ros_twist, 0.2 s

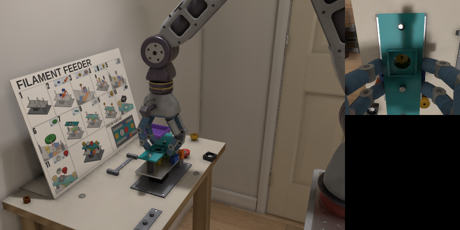R 762 74 94, 0 0 -100, 100 1 0, 45, tips 18 -30 146, 18 31 146, -18 31 146, -18 -31 146. Base. Camera 396 762 495, 41 -83 -37, -90 -44 -1

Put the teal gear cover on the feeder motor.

twist: {linear: {x: 0.000, y: 0.000, z: 0.000}, angular: {x: 0.00, y: 0.00, z: 0.00}}
gripper: {position: 0.046}
thumb: {thumb_x: 0.000, thumb_y: -0.011, thumb_z: 0.000}
index: {index_x: 0.000, index_y: 0.010, index_z: 0.000}
middle: {middle_x: 0.000, middle_y: 0.010, middle_z: 0.000}
ring: {ring_x: 0.000, ring_y: -0.011, ring_z: 0.000}
cmd_vel: {linear: {x: 0.000, y: 0.000}, angular: {z: 0.00}}
